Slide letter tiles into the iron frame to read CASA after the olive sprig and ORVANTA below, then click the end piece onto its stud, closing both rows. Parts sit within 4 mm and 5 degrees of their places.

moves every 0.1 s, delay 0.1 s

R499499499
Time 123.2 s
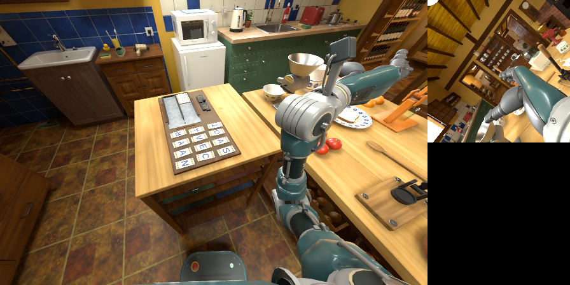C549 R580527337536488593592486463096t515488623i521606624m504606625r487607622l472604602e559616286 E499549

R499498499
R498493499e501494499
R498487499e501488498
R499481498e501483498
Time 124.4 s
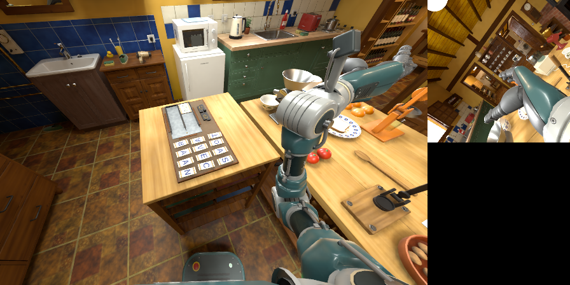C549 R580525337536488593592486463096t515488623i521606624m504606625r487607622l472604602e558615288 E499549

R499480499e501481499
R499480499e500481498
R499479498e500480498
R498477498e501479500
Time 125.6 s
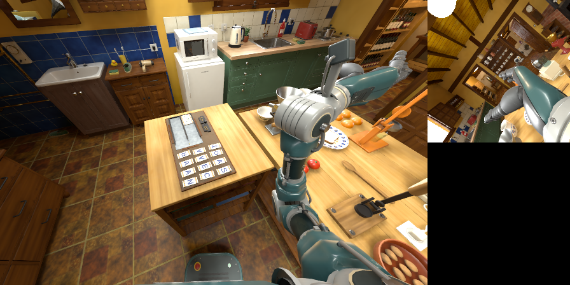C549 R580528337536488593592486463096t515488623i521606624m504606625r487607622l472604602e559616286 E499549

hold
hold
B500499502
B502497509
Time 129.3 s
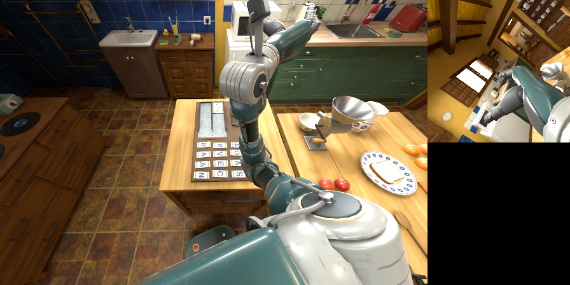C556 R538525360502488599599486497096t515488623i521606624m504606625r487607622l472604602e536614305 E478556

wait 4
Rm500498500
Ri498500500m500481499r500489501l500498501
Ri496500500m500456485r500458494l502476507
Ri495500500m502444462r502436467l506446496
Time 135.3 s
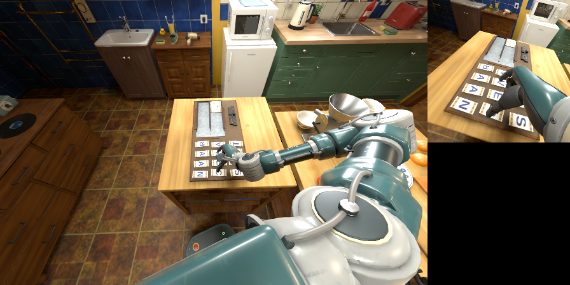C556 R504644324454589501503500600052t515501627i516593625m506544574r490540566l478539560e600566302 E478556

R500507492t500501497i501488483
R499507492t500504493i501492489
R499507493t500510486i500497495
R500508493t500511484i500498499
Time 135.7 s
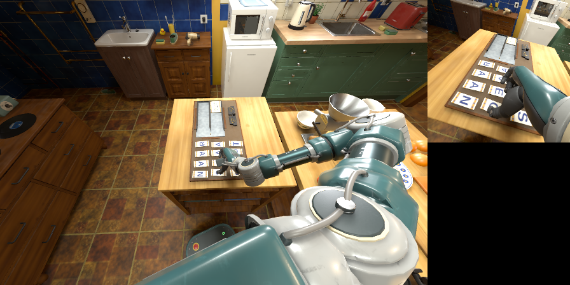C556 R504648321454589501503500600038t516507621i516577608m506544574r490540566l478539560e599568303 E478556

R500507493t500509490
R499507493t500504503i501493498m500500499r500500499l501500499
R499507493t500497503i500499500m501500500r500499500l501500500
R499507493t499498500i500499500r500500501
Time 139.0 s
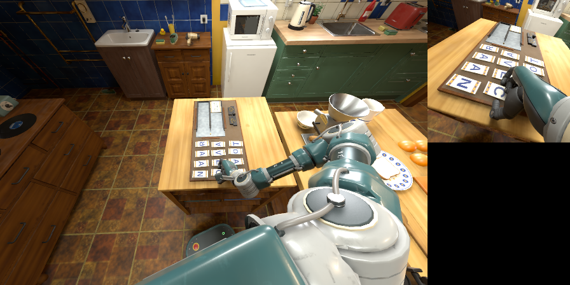C556 R504666317455589502503500600027t516518606i516575607m506544574r490540566l479539560e592579306 E478556

Ri500496501
Ri501496500
Rt501501500i501495500
hold
Rt501503500i500495500
R499502497t500499500
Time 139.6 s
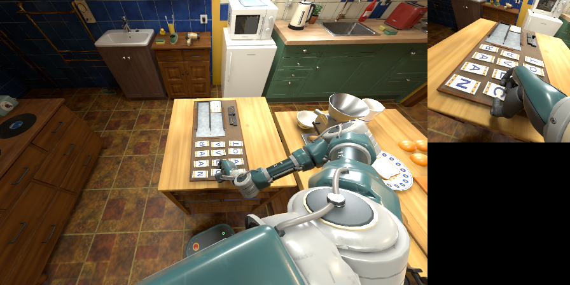C556 R504666317455589502503500600019t517523606i518570607m506544574r490540566l479539560e592579305 E478556

Ri499500500
Rt500502499i500497499m500500499r500500499l500500499
Rt500504499m500500497r500500497l501500497
Ri500496499
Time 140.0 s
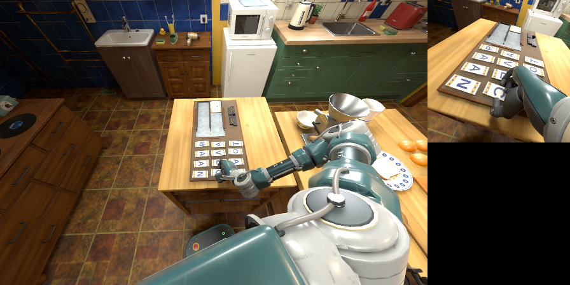C556 R504666317455589502503500600019t517523606i517570607m506544574r490540566l478539560e592579305 E478556

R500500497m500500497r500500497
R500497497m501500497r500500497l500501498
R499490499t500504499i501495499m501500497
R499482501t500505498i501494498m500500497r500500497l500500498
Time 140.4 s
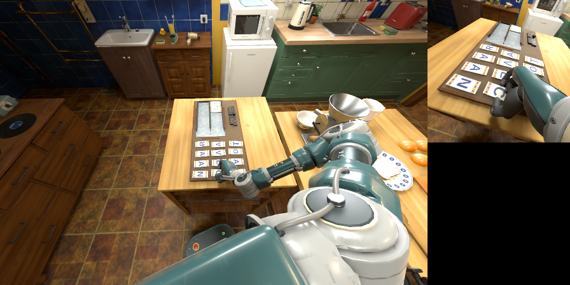C556 R504666316455589501503500600018t517524606i517569607m506544571r490540563l479539557e593579305 E478556

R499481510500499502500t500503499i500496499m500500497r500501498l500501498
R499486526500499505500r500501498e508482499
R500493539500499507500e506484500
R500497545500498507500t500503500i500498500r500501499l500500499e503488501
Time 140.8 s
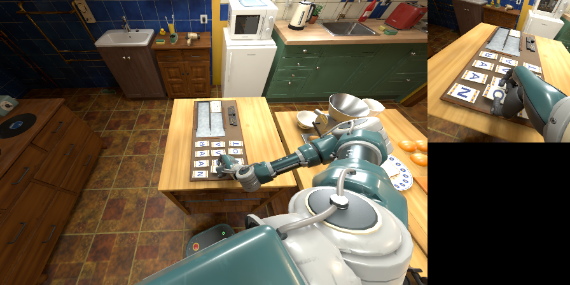C556 R504659322452588500502501600014t517525606i517566607m506544567r490541559l478541554e595574305 E478556

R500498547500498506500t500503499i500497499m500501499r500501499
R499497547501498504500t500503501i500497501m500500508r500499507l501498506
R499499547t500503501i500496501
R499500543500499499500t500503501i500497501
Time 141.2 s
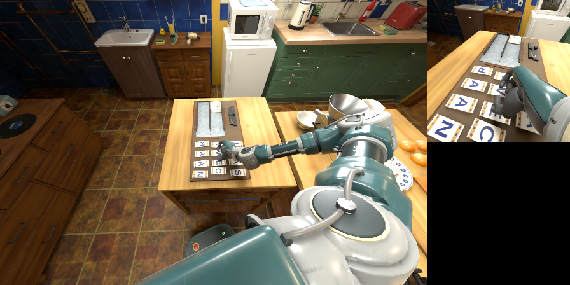C556 R503659342444583499499501600010t517529605i518563606m507544567r490541560l478540554e595570306 E478556

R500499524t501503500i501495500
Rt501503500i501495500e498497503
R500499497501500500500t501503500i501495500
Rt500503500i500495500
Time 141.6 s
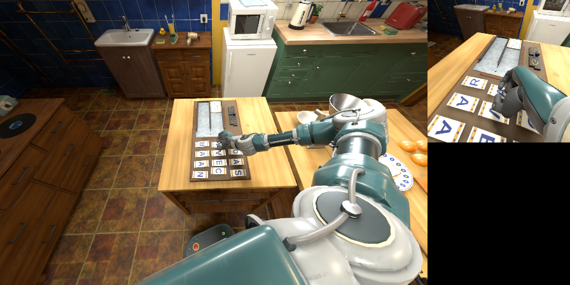C556 R504659354445584498498501600004t518532606i519558608m507544574r490540566l479539560e593569309 E478556

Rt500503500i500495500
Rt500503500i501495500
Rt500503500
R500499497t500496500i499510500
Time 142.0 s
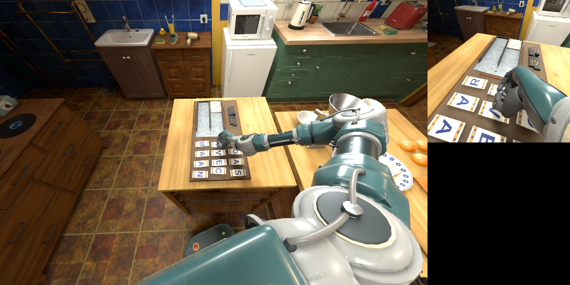C556 R503658354445583498498501600000t518536607i519553608m507544574r490540566l479539560e593569309 E478556

R500499493t499490500i497516500
R499498486500500501500t499484500i497520500
R499498478500501502500t499486501i498516500
R499498469t499490501
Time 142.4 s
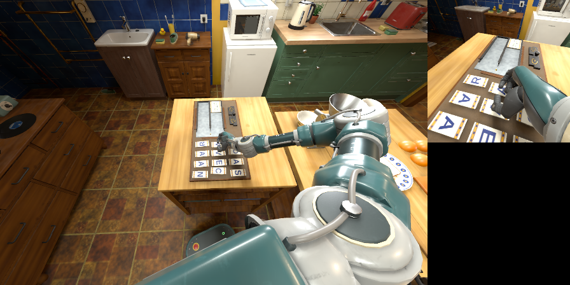C556 R503658351444583498498501600012t517528607i517566608m507544574r490540566l479539560e594569308 E478556

R500499461500502501500t499495500
R499500456500502499500
R499501454500501495500e502504496
R499502458500501492500e498504501
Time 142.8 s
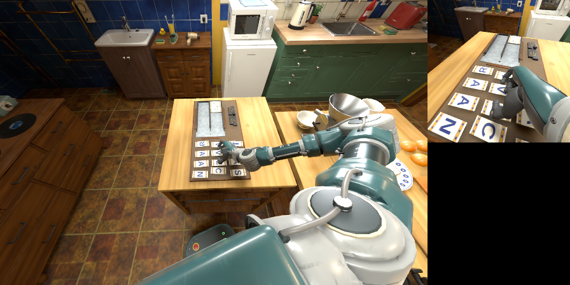C556 R503658336444583500501501600027t516518607i516576608m507544574r490540566l479539560e597571304 E478556

R498504465500501492500e495507503
R499506473499501493500
R499507485
R499506493500500498500
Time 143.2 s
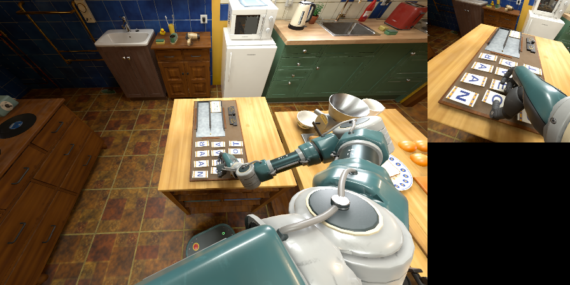C556 R504659322452588501502501600027t516518607i516576608m507544574r490540566l479539560e595574305 E478556

R499503497
hold
hold
R500502498
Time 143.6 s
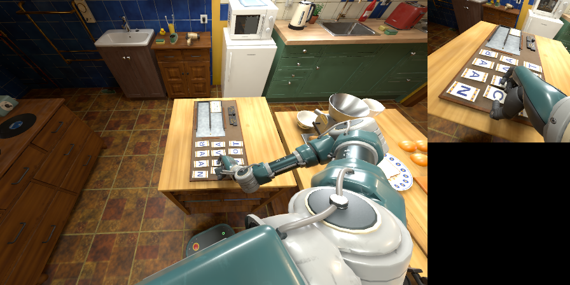C556 R504661319455589501502501600027t516518607i516576608m507544574r490540566l479539560e594576305 E478556

R500506498
R499510498
R499512497
R499510497
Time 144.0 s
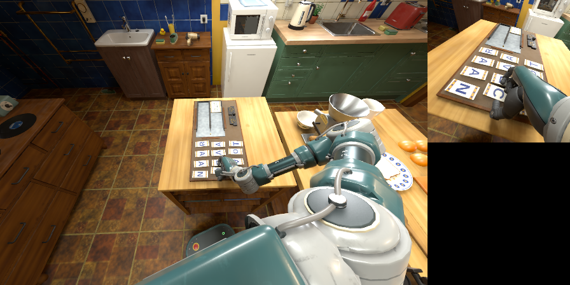C556 R504665319455589501502501600027t516518607i516576608m507544574r490540566l479539560e593577305 E478556

R500507499
R500506498
hold
Ri498501503
hold
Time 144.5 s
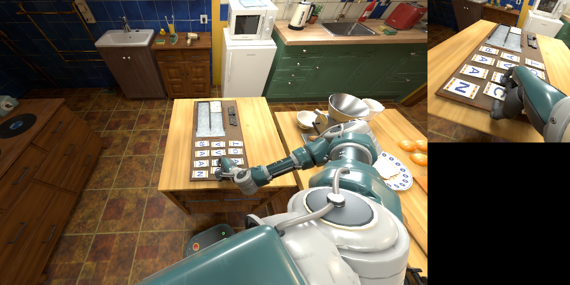C556 R504666320455589502502499600026t516518607i517575606m507544574r490540566l479539560e593579306 E478556

Ri498502503
R500505495
R500505493
Ri498502504
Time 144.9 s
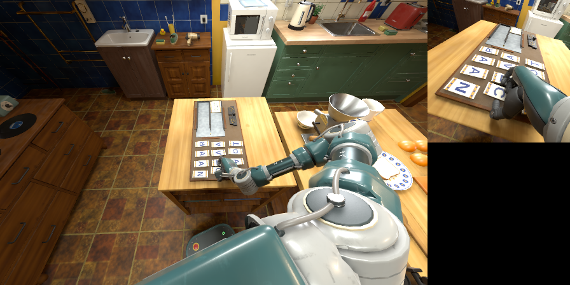C556 R504666320455589502502499600026t516518607i517575606m507544574r490540566l479539560e593579305 E478556

hold
hold
hold
hold
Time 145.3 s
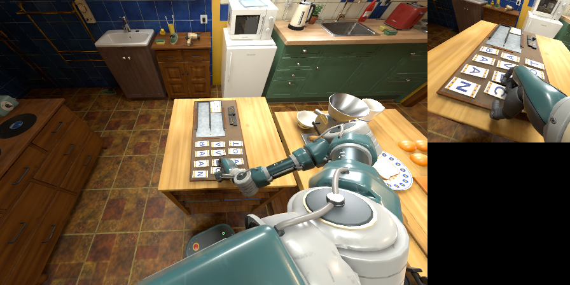C556 R503665319455589502502498600027t516518607i516577608m507544574r490540566l479539560e593579305 E478556

Rt501505500i500495501
Ri501495500
hold
Ri500495500
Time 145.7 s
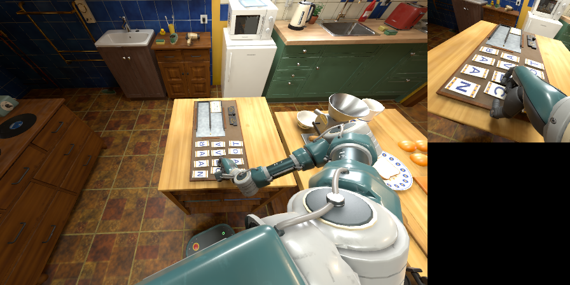C556 R504666319455589503502498600023t517521607i517575607m507544574r490540566l479539560e593579305 E478556

Ri499501501
Rt500499500
R500502498t500499499i500498500m500500499
Rt500502499i501495500m500500497r500500498l500500498
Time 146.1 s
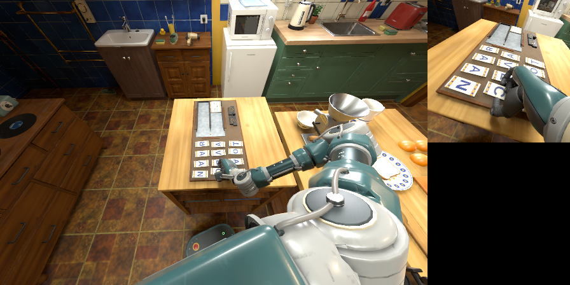C556 R504666318455589502502499600020t517523607i517572606m507544574r490540566l479539560e592579305 E478556

Rt500506498i501492499r500500497
Rm500500497l501500497
Rt500506498i500493499m500500497r500500497l501501497
Rm500500497r500500497
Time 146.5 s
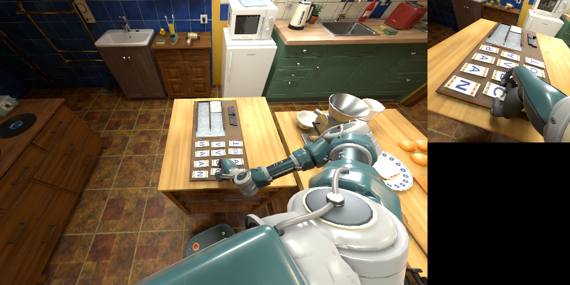C556 R504666318455589501502500600018t517523606i518569606m507544571r490540563l479539558e593579305 E478556

R499500498m500500497l500500498
R500496498t501507498m500500497r500500497l500500498
R500489501m500500497l500500498
R499480508500500502500t500505498m500500497r500501497l500501498
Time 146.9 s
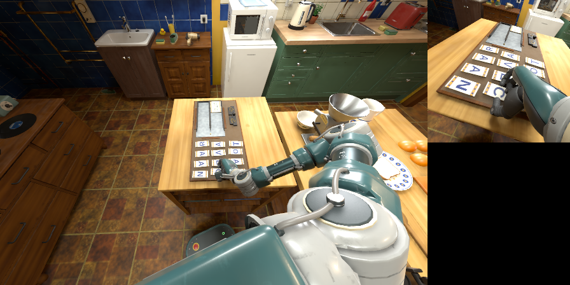C556 R504666318455589501502500600018t517524606i517569608m507544567r490540560l479539555e593579305 E478556

R499481520500499504500t500503499i501496498m500500497l500501498e509481499
R500489536500499506500t500502499m500501498e507482501
R500496548500498507500m500501500r499501500l500501500e504486502
R500498552500498507500t499502499m500500501e501492502
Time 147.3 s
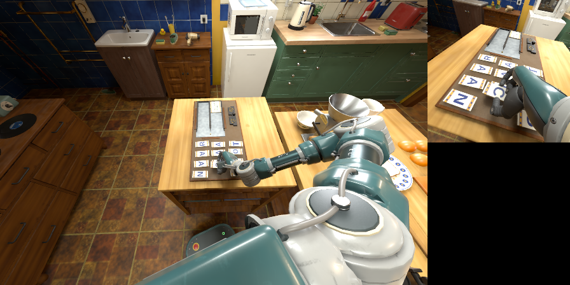C556 R504659327450587500502501600018t517523607i517569608m507544564r491541558l479540552e596573305 E478556

R500498552500498505500t499503498i500495498m500500501e496494506
R499499551t499504498r500501499l500500499e491495511
R499500551500499498500t500505498i501494498m500501499e486494516
R499501550500498494500i501493497r500501498l500501499e481492520
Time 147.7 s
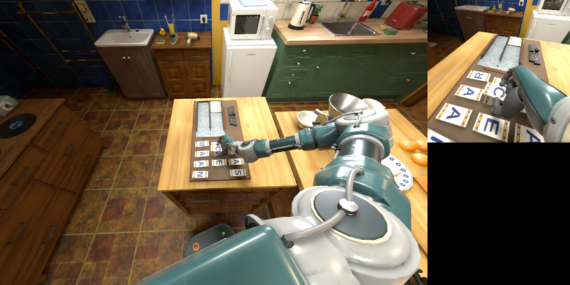C556 R503659347444583498499501600018t517524607i517569608m507544565r490542558l478541553e593570308 E478556

R499501548501498493500t500506498i502492497m500500498l500501499e477491522
R500502542501499493500m500500499
R500502531501499494500i501492497
R500503518501500496500
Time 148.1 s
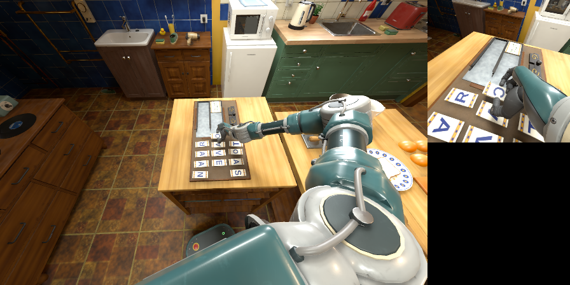C556 R503661371451587497496501600018t517524607i518569608m507545563r490543556l478542551e584566316 E478556

R500503508501500497500t500505498i501493497
Rt499503498i501496498
Rt499502499m500500501r500500501l501499501
Rm500499502
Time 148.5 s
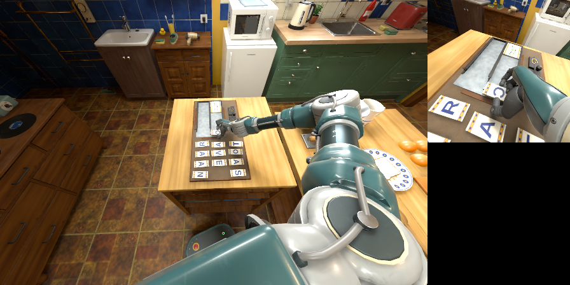C556 R504662376455589497495501600018t517524607i517569608m507545563r490543556l478542551e580566319 E478556

Rr500500502l501499502
R499502500500501500500
R499506501
R500508501500501501500
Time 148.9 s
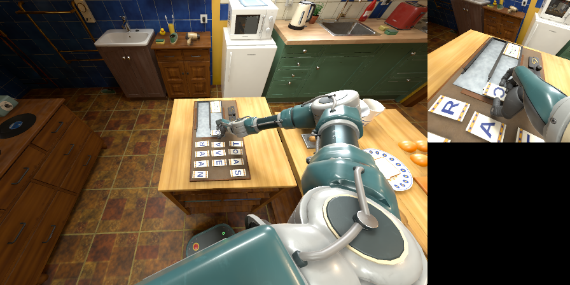C556 R504662376455589498496501600018t516523607i517569607m507544565r490543558l479541553e580566319 E478556

R500508500
R500506498500501500500
hold
Rm500500501r500499500
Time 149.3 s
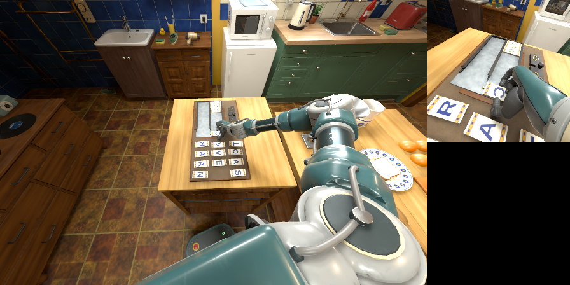C556 R503666377454589498497501600018t516523607i518569607m507544565r490543558l479541553e579569319 E478556

R500502499t500503499i500495499
Rt500504498i500494498m500501499r500500499l500500499
Rt500505498r500501498l500501499
Rt500502499i500497499m500500499r500501499l500500499
R500501500t500500501i501500500m500499501r500500501l500500501
R500501501t500499500i500501500
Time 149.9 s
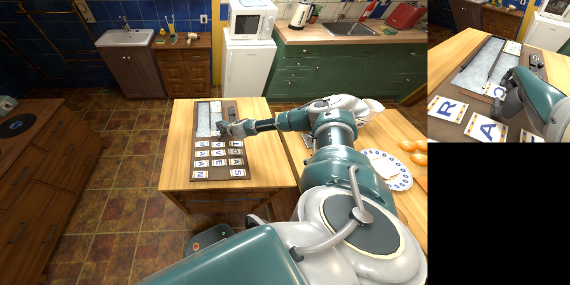C556 R503666377454589498497501600018t516523607i517569607m507545564r490543557l478541552e579569320 E478556

R500501502t500498500i500502500r500499501
R499500502501500500500t499497500i499503500
R499499500503500500500t499497500i500503500
R499498499505500500500t498495500i500505500m500500503r500500502l500500502
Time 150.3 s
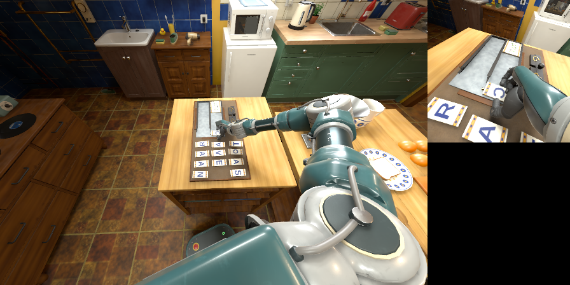C556 R503666378454589499497500600022t516521607i517571607m507544565r490542559l478541553e579569320 E478556

R499498500506499500500i500504501m500500506r500498503l500500503
R499498500507499500500m500500506r500497504l501498505
R499498500507500500500t500498500m500500505r500498503l501498503
R498498502507500501500i499500500m500500503r500500502l501499503
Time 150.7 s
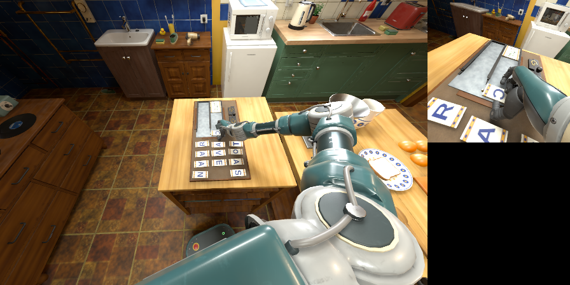C556 R503665379455589506496491600028t515517607i517576608m507544571r490539562l478540557e580573317 E478556

R498499507506500501500r500500502
R498499515505500500500m500500501r500500502
R498500523t500501499r500500502l500500501e488503507
R498500528r500501501e484501510
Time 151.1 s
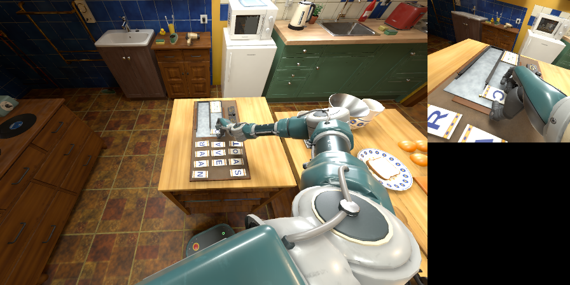C556 R503665384454588513496484599029t516516607i516575608m507544574r490539565l479539559e580576316 E478556

R498500529r500501501e484502509
R498500524t499501499e485503507
R499499517e489503505
R499497509e494501503
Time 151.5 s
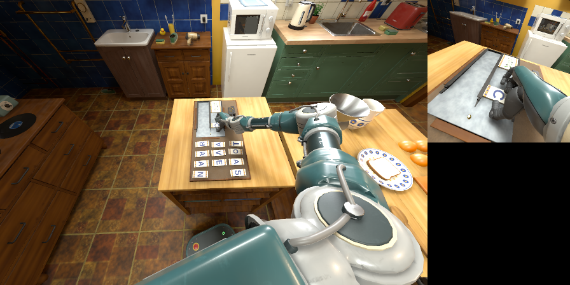C556 R502665394454588512496484599027t517517606i516575608m507544574r490540566l479539560e574576320 E478556

R499493501e500497501
R497488491500499501500e507492499
R495484480499499503500t500500501e512491497
R491486470498499505500
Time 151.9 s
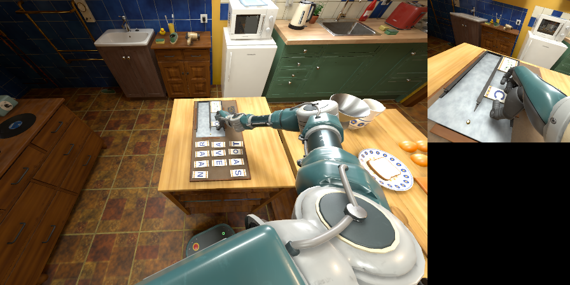C556 R502662394453587512495484599026t516518606i516575608m507544574r490540566l479539560e574574320 E478556

R486491461496498507500
R483497455495497507500
R482498454495498506500
R481499454495498503500e507501495
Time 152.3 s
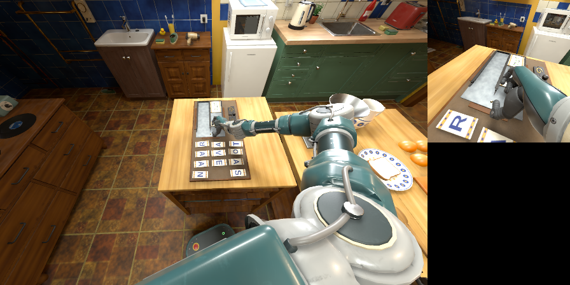C556 R496658380446584507495488599026t516518607i516575608m507544574r490540566l479539560e581574317 E478556

R482500454496498500500e502497500
R481501454496498497500e498496503
R482502454496499494500
R483503457496499492500
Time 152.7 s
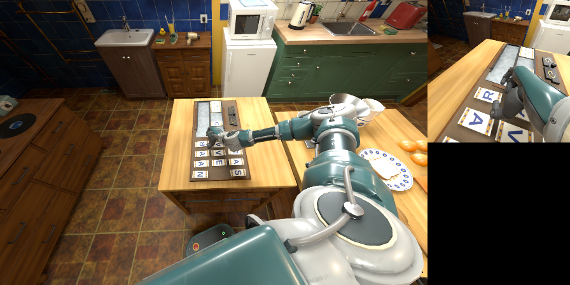C556 R488658358446584499492496600026t516518607i516575608m507544574r490540566l479539560e582573316 E478556

R486504464497499492500
R489505474498499495500
R494507484498499497500
R497506492
